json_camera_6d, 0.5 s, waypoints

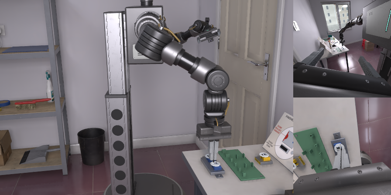R 234 208 1140, 3 96 29, -99 7 -14, 1. L 360 -349 1867, -18 35 -92, -90 31 30, 110. Base. Camera 588, -3 -96 -29
{"right": {"position": [0.234, 0.208, 1.140], "rotation": [0.153, 0.280, -0.948, -0.988, 0.069, -0.139], "gripper": 0.001}, "left": {"position": [0.360, -0.349, 1.867], "rotation": [-0.393, -0.882, -0.261, -0.902, 0.314, 0.297], "gripper": 0.110}, "base": [0.000, 0.000, 0.000]}

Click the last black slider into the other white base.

{"right": {"position": [0.235, 0.213, 1.142], "rotation": [0.153, 0.279, -0.948, -0.988, 0.068, -0.139], "gripper": 0.000}, "left": {"position": [0.360, -0.349, 1.867], "rotation": [-0.393, -0.882, -0.261, -0.902, 0.314, 0.297], "gripper": 0.110}, "base": [0.000, 0.000, 0.000]}
